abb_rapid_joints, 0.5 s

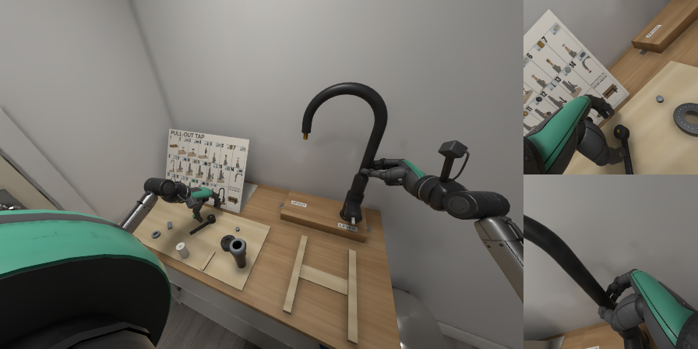R joints 44 19 -32 92 46 -43 66, 628 23 1034, 15 90 -40, 99 -16 1, 19, tips 23 31 123, 23 66 126, 6 64 125, -10 43 56, -22 42 51. L joints -20 36 37 114 54 -69 -13, 377 477 850, 1 -1 -100, -100 2 -1, 64, tips 15 -8 124, 24 -86 126, 6 -87 126, -10 -41 66, -21 -39 60. Torso joints 270. Base. Head 32 31. Camera 118 48 1340, 67 46 -59, 53 -84 -5
T_ROB_R: MoveAbsJ [43.6,19.3,-32.3,92.2,46.4,-42.9,65.6], vmax, fine, tool0;
T_ROB_R: g_MoveTo 18.8;
T_ROB_R: Set_thumb [22.7,31.2,123.3];
T_ROB_R: Set_index [23.0,65.9,125.6];
T_ROB_R: Set_middle [5.9,64.1,124.7];
T_ROB_R: Set_ring [-9.9,43.1,56.2];
T_ROB_R: Set_little [-21.8,41.9,50.6];
T_ROB_L: MoveAbsJ [-20.1,36.0,36.7,114.0,54.0,-69.3,-13.4], vmax, fine, tool0;
T_ROB_L: g_MoveTo 63.9;
T_ROB_L: Set_thumb [14.9,-7.6,124.0];
T_ROB_L: Set_index [24.2,-86.5,125.5];
T_ROB_L: Set_middle [6.1,-86.6,125.5];
T_ROB_L: Set_ring [-9.6,-40.7,65.6];
T_ROB_L: Set_little [-21.0,-38.6,59.8];
Set_torso [270.3];
Set_base [0.0,0.0,0.0];
Set_head [32.4,31.4];

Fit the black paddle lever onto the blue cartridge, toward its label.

T_ROB_R: MoveAbsJ [43.9,19.0,-32.4,91.8,46.3,-43.2,65.9], vmax, fine, tool0;
T_ROB_R: g_MoveTo 4.0;
T_ROB_R: Set_thumb [26.8,65.8,106.3];
T_ROB_R: Set_index [20.4,47.4,119.1];
T_ROB_R: Set_middle [5.7,47.5,117.4];
T_ROB_R: Set_ring [-10.0,42.9,56.0];
T_ROB_R: Set_little [-21.4,41.9,50.5];
T_ROB_L: MoveAbsJ [-19.9,35.4,35.2,112.6,52.8,-67.4,-14.1], vmax, fine, tool0;
T_ROB_L: g_MoveTo 52.6;
T_ROB_L: Set_thumb [14.9,-13.6,124.0];
T_ROB_L: Set_index [24.2,-81.5,125.5];
T_ROB_L: Set_middle [6.1,-81.6,125.5];
T_ROB_L: Set_ring [-9.6,-40.6,65.2];
T_ROB_L: Set_little [-21.2,-39.1,59.4];
